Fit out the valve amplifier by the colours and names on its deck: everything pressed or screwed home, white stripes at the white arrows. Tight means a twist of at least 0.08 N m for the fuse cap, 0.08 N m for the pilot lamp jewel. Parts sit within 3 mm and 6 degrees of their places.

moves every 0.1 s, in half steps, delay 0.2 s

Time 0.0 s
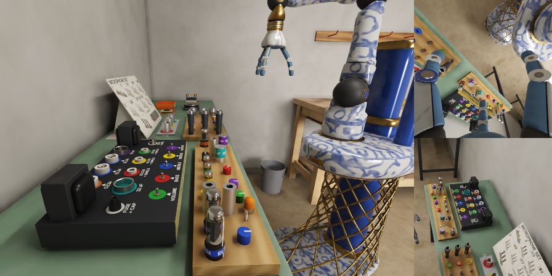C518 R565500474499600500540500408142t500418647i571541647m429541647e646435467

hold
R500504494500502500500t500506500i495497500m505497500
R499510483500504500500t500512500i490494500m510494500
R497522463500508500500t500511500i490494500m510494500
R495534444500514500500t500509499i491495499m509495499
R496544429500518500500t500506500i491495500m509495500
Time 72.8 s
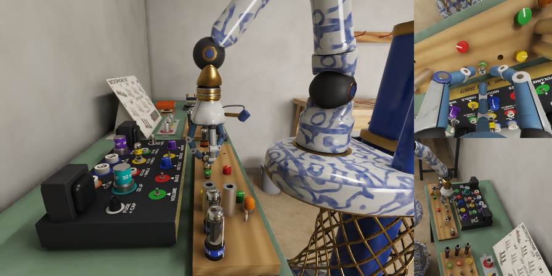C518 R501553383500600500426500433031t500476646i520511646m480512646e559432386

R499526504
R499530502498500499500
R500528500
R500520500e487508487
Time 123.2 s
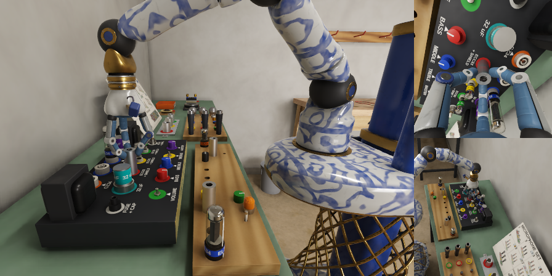C518 R453546374500600498400500497025t500480645i518511646m482510646e530456373

hold
Ri499499500
Rt500502500m503499500
Rt500502499m503499499
hold
R500490500t500500499i500500499m502499499
R500474500
R509466499
R525468494
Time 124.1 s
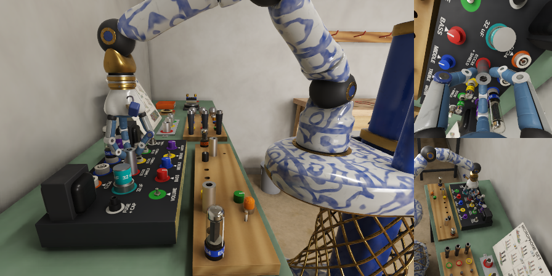C518 R453545373500600498400500497026t500479644i518512646m482510646e530455373

R552476488t500498501i502501501m497502500e545464490
R585488479t500496502i503501502m495503501
R608496472503500499500t500496502
R619498471i502501501
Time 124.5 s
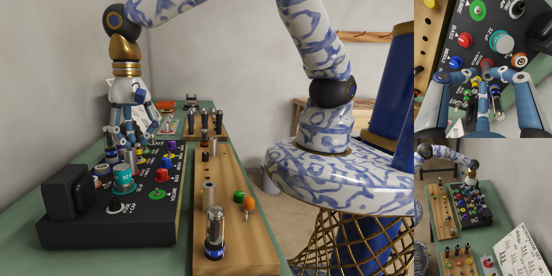C518 R459539372500600498400500497025t500479644i519512645m483510645e536450372

R624500469m498501501
R626500468t500499501
R626512470503498499500i501500500
R625534471
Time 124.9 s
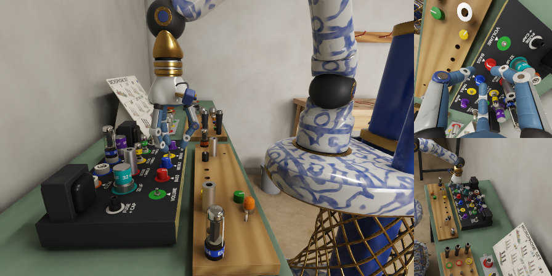C518 R484538366500600498400499497033t500476646i521513646m479512646e556437374

R612558472
R597580475e517502480
R566580484
R534562492501500498500
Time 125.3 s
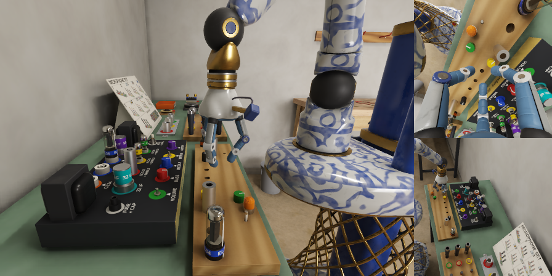C518 R510545359499600500400499496035t500475647i522513647m478513647e570430380

R513534498
R504512499
hold
hold
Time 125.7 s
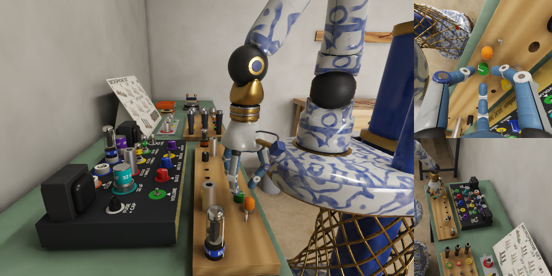C518 R520559357500600500400500496035t500475647i522513647m478513647e568433373

hold
R498506499
R498512499
R497518501
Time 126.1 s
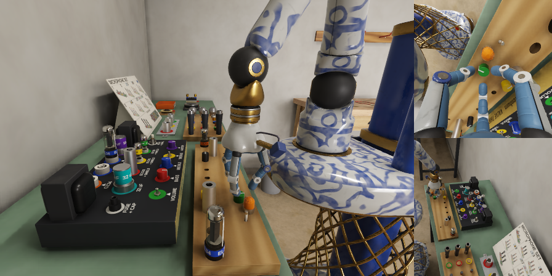C518 R520560357500600500400500496035t500475647i522513647m478513647e568433373

R500520500
R500518500
R500514500
R500508500
